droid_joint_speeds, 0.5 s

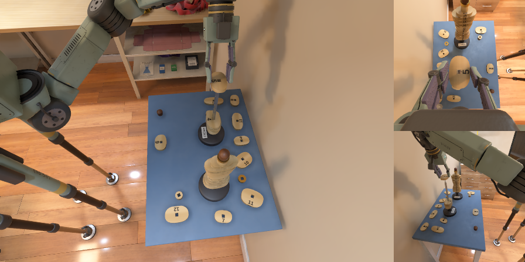R joints -25 116 76 65 44 99 -120, 730 -220 1121, -20 -44 -88, -91 41 0, 46. Torso joints 604. Base. Camera 465 -552 1518, 26 44 -86, 87 -49 1

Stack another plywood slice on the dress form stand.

[-0.06, -0.07, 0.02, 0.13, 0.02, -0.10, -0.02, 0.67, 0.000, 0.000, 0.000, 0.000]
